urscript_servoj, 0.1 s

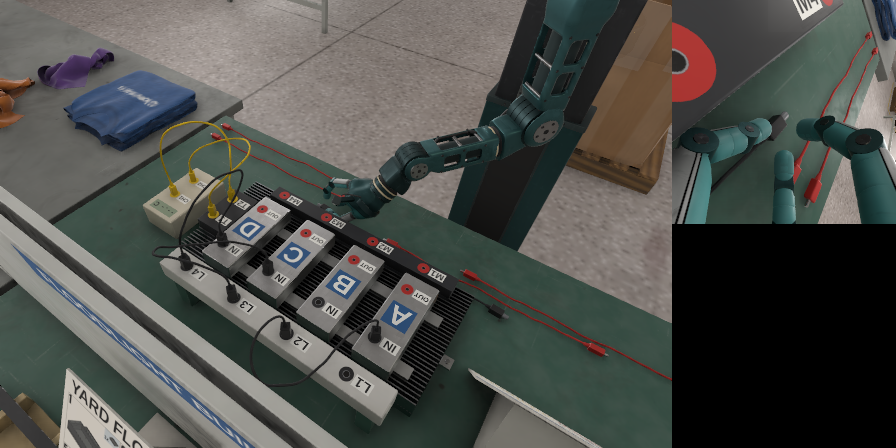R joints 41 -10 93 4 -40 93, 308 -309 44, -2 -78 -63, -87 -29 39, 27, tips 0 -22 152, 19 11 152, -18 11 153. Torso joints 811. Base. Camera 911 99 769, -56 -37 -74, -57 82 3
servoj([0.7163, -0.1829, 1.6296, 0.0732, -0.6986, 1.6180])
rq_move(209)
set_thumb([0.000, -0.022, 0.152])
set_index([0.019, 0.011, 0.152])
set_middle([-0.018, 0.011, 0.153])
set_torso([0.811])
set_base([0.000, 0.000, 0.0000])

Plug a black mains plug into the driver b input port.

servoj([0.7146, -0.1729, 1.5935, 0.0530, -0.6655, 1.6331])
set_middle([-0.019, 0.011, 0.152])
set_base([0.000, 0.000, -0.0001])
